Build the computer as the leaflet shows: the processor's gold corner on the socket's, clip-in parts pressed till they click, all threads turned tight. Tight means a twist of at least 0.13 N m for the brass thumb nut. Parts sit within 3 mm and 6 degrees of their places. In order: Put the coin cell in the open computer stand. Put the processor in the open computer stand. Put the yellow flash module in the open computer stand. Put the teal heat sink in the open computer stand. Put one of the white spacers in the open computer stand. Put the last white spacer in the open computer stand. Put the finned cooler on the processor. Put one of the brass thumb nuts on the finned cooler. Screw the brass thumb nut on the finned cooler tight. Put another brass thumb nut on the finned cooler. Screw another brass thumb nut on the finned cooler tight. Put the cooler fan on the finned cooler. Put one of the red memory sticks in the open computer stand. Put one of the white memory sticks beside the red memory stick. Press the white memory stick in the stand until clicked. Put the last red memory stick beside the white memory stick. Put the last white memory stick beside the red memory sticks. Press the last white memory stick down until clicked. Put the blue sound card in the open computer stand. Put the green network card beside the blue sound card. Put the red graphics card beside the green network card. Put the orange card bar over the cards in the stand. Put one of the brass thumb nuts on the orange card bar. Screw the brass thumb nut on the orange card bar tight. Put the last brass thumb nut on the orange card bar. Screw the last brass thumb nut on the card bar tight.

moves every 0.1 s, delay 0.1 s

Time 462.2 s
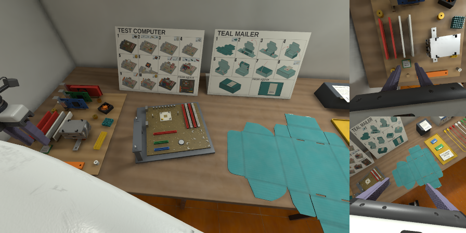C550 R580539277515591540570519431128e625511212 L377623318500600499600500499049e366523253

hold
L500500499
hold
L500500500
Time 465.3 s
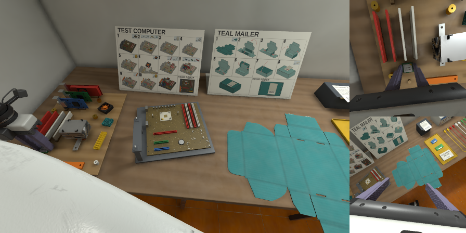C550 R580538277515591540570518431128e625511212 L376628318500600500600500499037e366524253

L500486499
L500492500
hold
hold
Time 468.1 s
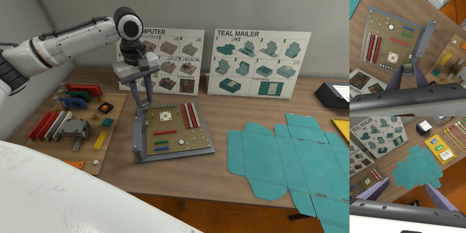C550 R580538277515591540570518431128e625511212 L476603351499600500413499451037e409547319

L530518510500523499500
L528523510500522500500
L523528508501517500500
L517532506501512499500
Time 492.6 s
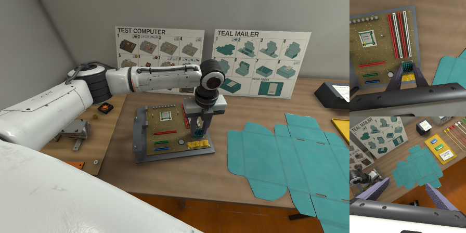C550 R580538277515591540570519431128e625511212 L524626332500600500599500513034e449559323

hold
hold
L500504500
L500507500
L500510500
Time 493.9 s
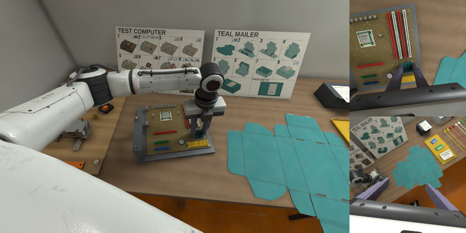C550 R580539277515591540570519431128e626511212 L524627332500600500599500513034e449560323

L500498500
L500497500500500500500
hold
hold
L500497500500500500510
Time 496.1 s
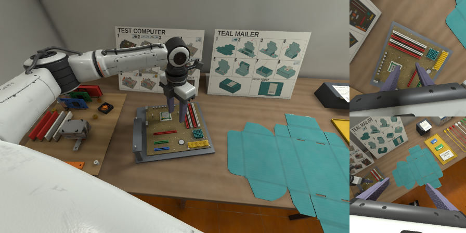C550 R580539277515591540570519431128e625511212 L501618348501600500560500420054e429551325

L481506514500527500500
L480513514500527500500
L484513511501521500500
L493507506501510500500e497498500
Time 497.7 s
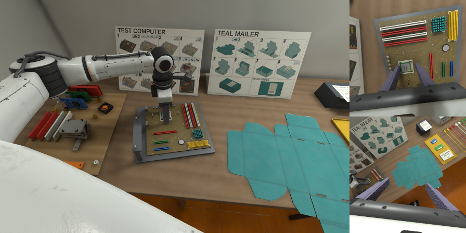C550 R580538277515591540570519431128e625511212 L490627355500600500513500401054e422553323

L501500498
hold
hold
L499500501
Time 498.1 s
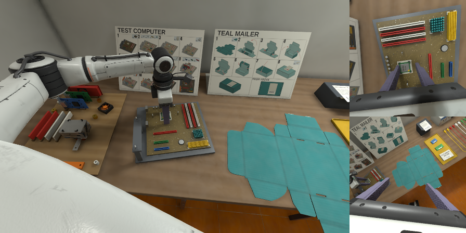C550 R580538277515591540570519431128e625511212 L491627354500600500513500401054e422553323

L499498503
L499490504
L500482504
L500486503
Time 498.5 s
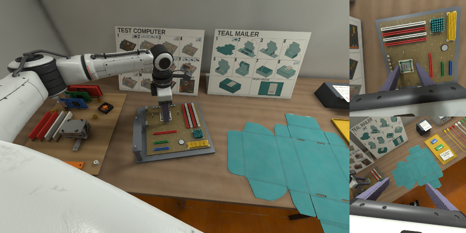C550 R580538277515591540570519431128e625511212 L490625355500600500513500401054e422552323

hold
hold
hold
L493482496
L485464491500501500500
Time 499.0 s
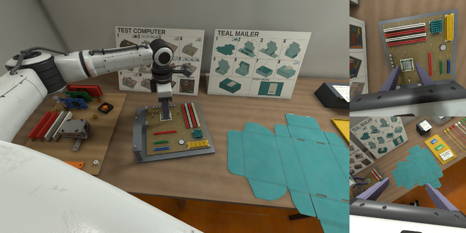C550 R580538277515591540570519431128e625511212 L490622355500600500513500401054e421550323

L477459487500501500500
L471463484499501501500
L469465484499502501500e470482489
L470467484
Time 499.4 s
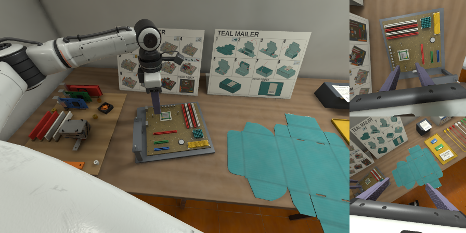C550 R580538277515591540570519431128e625511212 L481606350500600501512501401054e412545321

L473475485499501500500
L479484488499501500500
L488493493
hold
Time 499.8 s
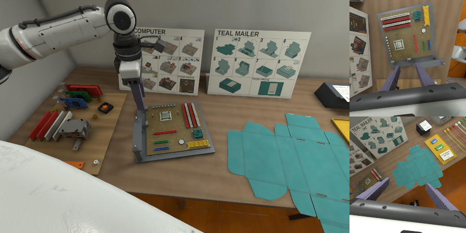C550 R580538277515591540570519431128e625511212 L469595344500600500509500400054e400539315

hold
hold
B499500501
B490500508
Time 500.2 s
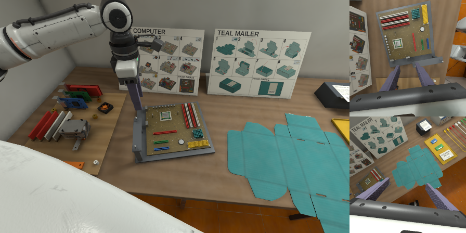C550 R580538277515591540570519431128e625511212 L469594344500600500509500400054e400539315

B475500521
R498499498 L498498498 B461499532
B456498537
L499499499 B460499533
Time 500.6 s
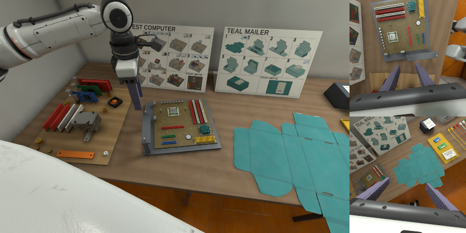C550 R580538277515591539570518431128e624511212 L469594344500600500510500400054e398539311

B473499523
hold
R502501502 L502501502
hold
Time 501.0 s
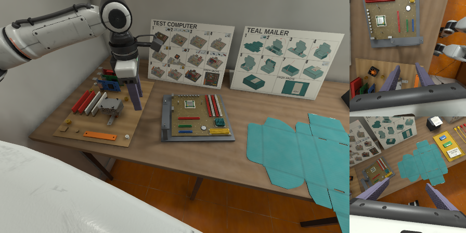C549 R580538277515590540570519431128e626511213 L469594344500600500509500400054e401539316

hold
hold
L500500500
hold
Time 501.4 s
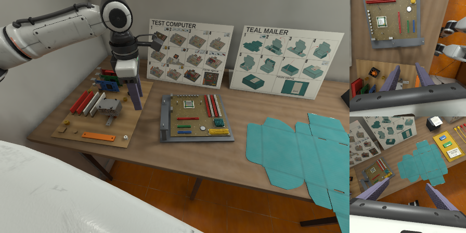C550 R580538277515591540570519431128e625511212 L469594344500600500509500400054e401539315

hold
hold
L493507494500499500472
L485516488500498500500
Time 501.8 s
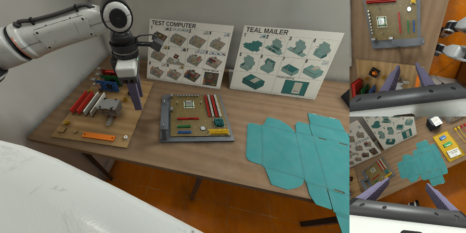C550 R580538277515591540570519431128e625511212 L469594344500600500509500400054e401539315

L479527484500497500500
L477534482500496500500
L478537482500496500500
L479537483500496500500
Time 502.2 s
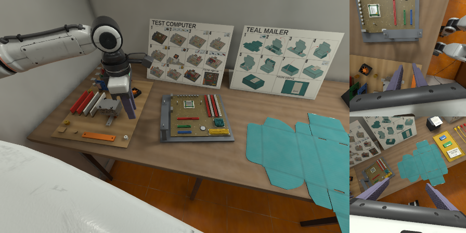C550 R580538277515591540570519431128e625511212 L459607337500600500515500401026e389542306

L481536485500497500500
L485533488500498500500
L492520493
hold
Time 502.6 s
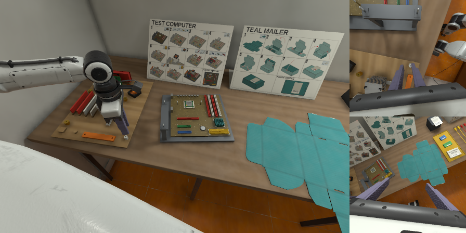C550 R580538277515591540570519431128e625511212 L452622331500600500518500402026e384544300

L500500500
hold
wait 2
L500508497
L499516495500499499500
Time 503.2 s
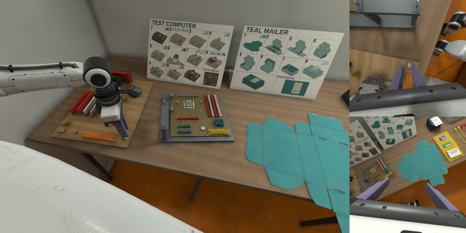C550 R580538277515591540570519431128e625511212 L452622331500600500518500402026e384544300

L499519496
L499516498500500500500
L500509499
hold
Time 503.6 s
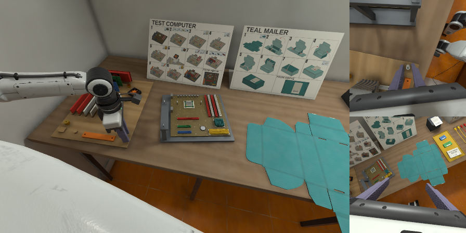C550 R580538277515591540570519431128e625511212 L452629329500600500519500402026e384545300

L500500500
L500500500500500500496
hold
hold
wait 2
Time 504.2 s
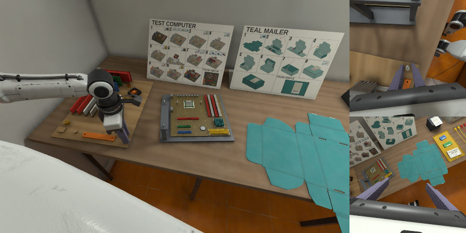C550 R580538277515591540570519431128e625511212 L452630329500600500519500402022e384546300

L500500501500500500496
hold
L500500500500500500496
hold
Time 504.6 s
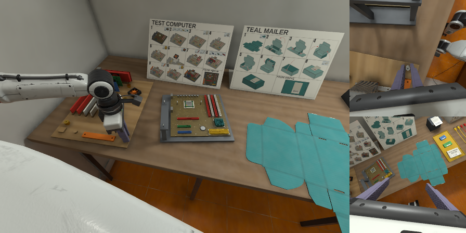C550 R580538277515591540570519431128e625511212 L452630329500600500519500402014e384546300

L500500500500500500496
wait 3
L500500500500500500497
L500498500500500500497
L500487500500500500497
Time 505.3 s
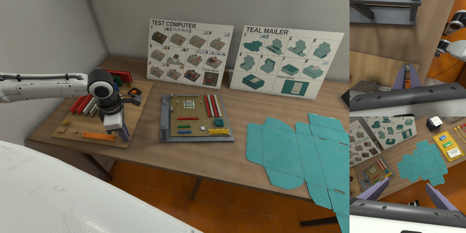C550 R580538277515591540570519431128e625511212 L452630329500600500519500402013e384546300

L500478500500500500497
L500483499500500500497
L500494500500500500497
L500500500500500500497
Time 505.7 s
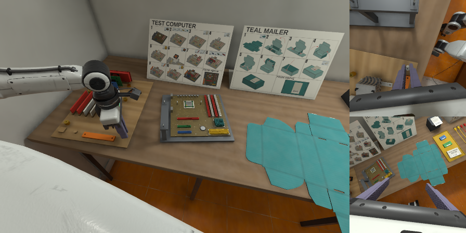C550 R580538277515591540570519431128e625511212 L452623329500600500519500402013e383544299

L500501500500500500497
L500500500500500500497
L500500500500500500497
L505492503500500500497
L513477508500501500497
L520468512500501500497e515496517
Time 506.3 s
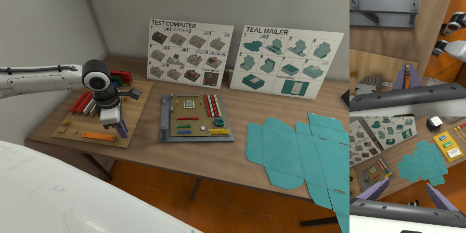C550 R580538277515591540570519431128e625511212 L452622329500600500519500402013e384544300

L524470514499502500497e520496521
L527471516500502500497e524497523
L530470518500502500497
L530470518500502500497
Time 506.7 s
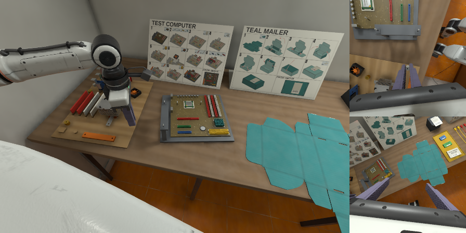C550 R580538277515591540570518431128e625511212 L464607336500600500516500401013e395542311

L527474516500502500497
L523481514500501500497
L521487513500501500497
L515493509500501500497
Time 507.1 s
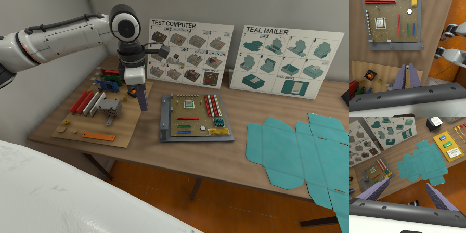C550 R580538277515591540570519431128e625511212 L474598342500600499514499401013e404541317

L507497504501501500497
L501500501501500500497
L499501500500500500506
hold
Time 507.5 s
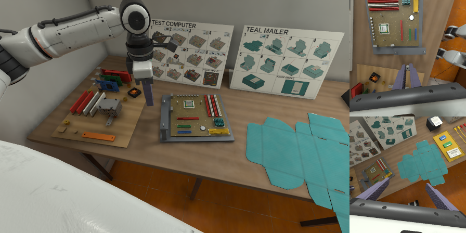C550 R580538277515591540570518431128e625511212 L478596345500600500513500401013e409540320

L500500500
B500500504
B500500516
B500500533
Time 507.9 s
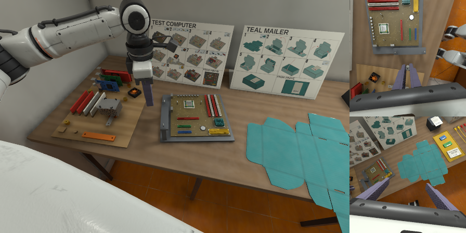C550 R580538277515591540570519431128e625511213 L478596345500600500513500401013e407540319

R499500501 L498501500 B500500549
B500500560
R499500501 B500500565
B500500565
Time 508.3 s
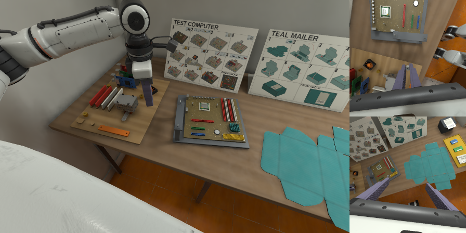C550 R580538277515591540570519431128e625511215 L478596345500600500513500401013e405540317

B500500561
B500500551
B500500537
B500500520
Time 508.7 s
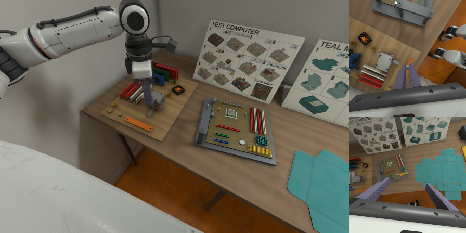C550 R580538277515591539570518431128e625511213 L478596345500600500513500401013e407540318

R501500499 B504500506
L502499500 B516500499
R501500500 L502500501 B532500498
B545500499
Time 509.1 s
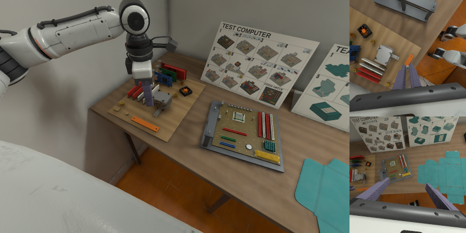C549 R580538277515590540570519431128e626511213 L478596345500600500513500401013e409541320

B551500499
B550500499
B541500500
B526500500
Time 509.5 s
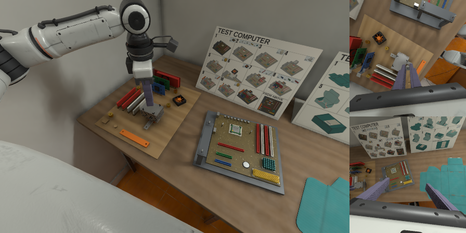C550 R580538277515591539570519431128e626511213 L478596345500600499513499401013e409540321

B510500499
B500500491
B497500477
R501500499 L501500500 B498500462
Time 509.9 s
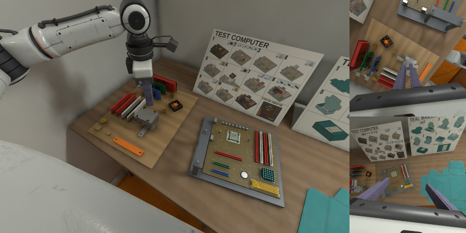C550 R580538277515591539570518431128e625511210 L478596345500600500513500401013e410540320

B499500449
L501500500 B499500439
L501500499 B499500432
R501500499 B499500429
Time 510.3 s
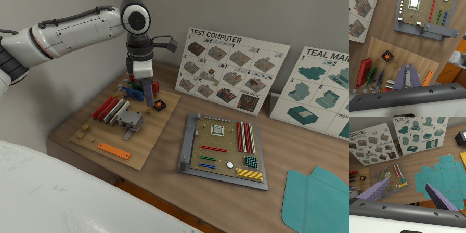C550 R580538277515591540570518431128e625511212 L478596345500600499513499401013e409540319

B499500430
B499500434
R499500500 B499500442
B499500453
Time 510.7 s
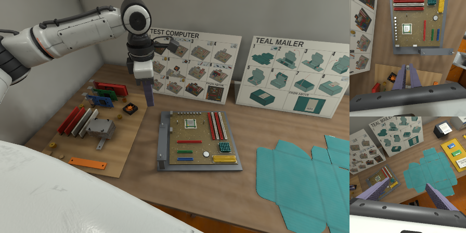C550 R581538277515591540570519431128e625511209 L479596345500600499513499401013e411540321

L499500500501500499500 B499500466
R499500501 B499500481
hold
R499500501 L499500501
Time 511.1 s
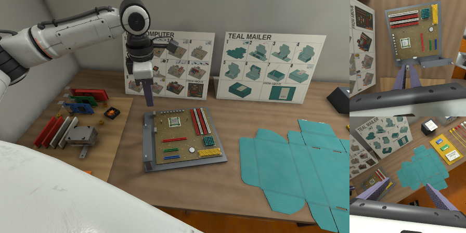C550 R580538277515591540570519431128e625511212 L478596345500600500513500401013e408540319

L499500501
hold
hold
L512500501
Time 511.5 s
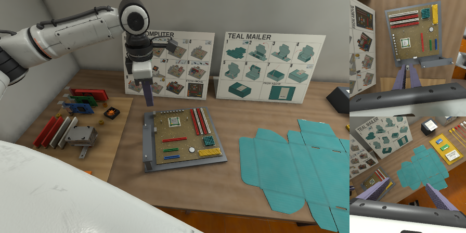C550 R580538277515591540570519431128e625511212 L478596345501600500513500401013e408540319

L524501503
L532508505
L535516505
L539523505
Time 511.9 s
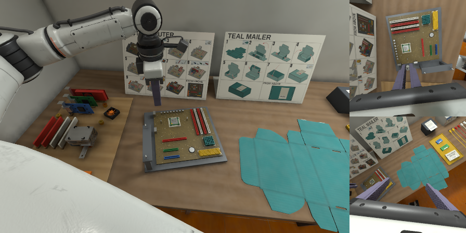C550 R580538277515591540570519431128e625511212 L489598346500600500513500401013e420542324

L542526506
L540526505
L534524505
L529526504501500500500
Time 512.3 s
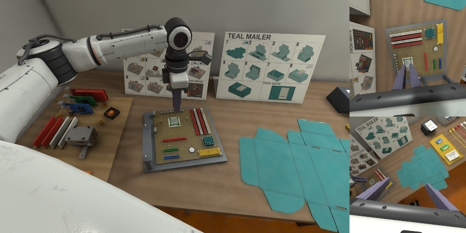C550 R580538277515591540570518431128e625511212 L506609348500600500513500401013e436547326

L523528503
L514518502
L505506501
L500500500
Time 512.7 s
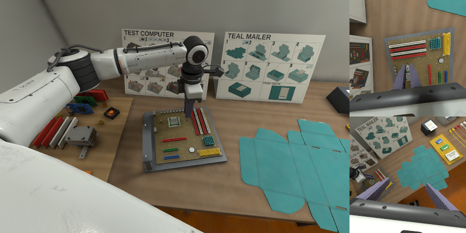C550 R580538277515591540570518431128e625511212 L514618349499600500513500401013e443551326

hold
hold
hold
L500504500499500500500e500499500
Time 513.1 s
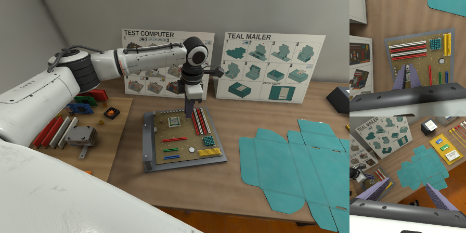C550 R580538277515591540570519431128e625511212 L514618349500600500513500401013e442551326

L500509500e501500500
L500510500
L500508500
L500508501
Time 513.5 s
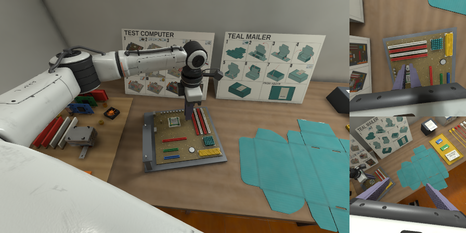C550 R580538277515591540570519431128e625511212 L514622349500600500513500401013e443552326

L500507500
L500505500
hold
hold
